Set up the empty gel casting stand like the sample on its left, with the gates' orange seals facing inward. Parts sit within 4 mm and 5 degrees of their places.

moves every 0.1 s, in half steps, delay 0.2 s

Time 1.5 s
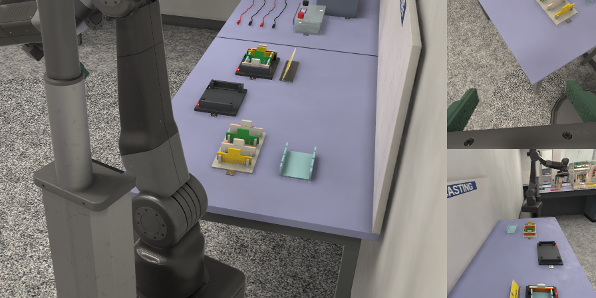C531 R416646579535582545576503435110e461570496

R475552620493492503500
R468558615495488503500
R461564609495486503500
R454570604496484502500
R450572590497484504500
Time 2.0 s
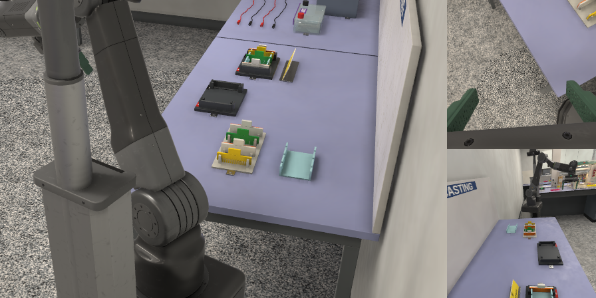C531 R408663614530586541581500442110e444580518

R452566572497484504500
R465548548499486503500
R479528526
R489512510
R496504502500498500500
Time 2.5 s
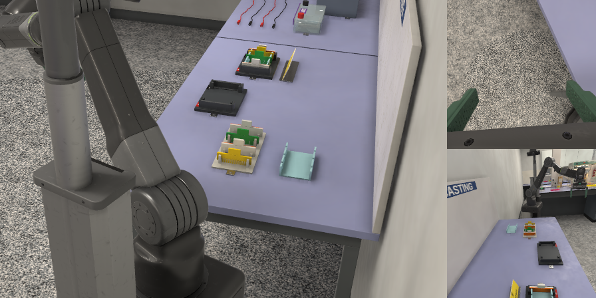C531 R399676628524588542587500450110e434592532

hold
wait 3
R501496497
R503496496
hold
hold
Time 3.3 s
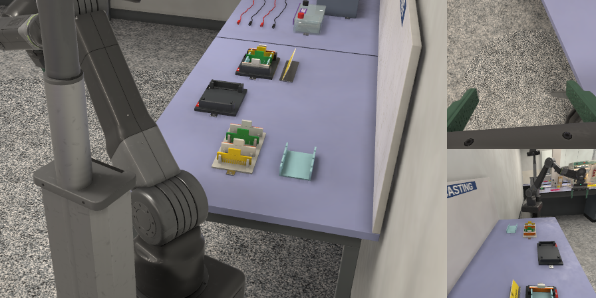C531 R399676628524588542587500451110e433592533

hold
B499501498
B498505494
B496510489
B494515483
B491520477
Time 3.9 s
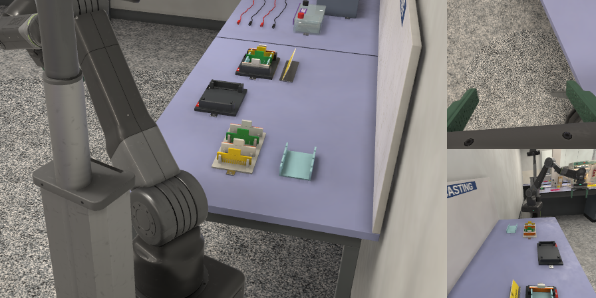C531 R399676629524588542587500450110e432592534

B489525471
B488529466
B486534461
B484538456
B483543451
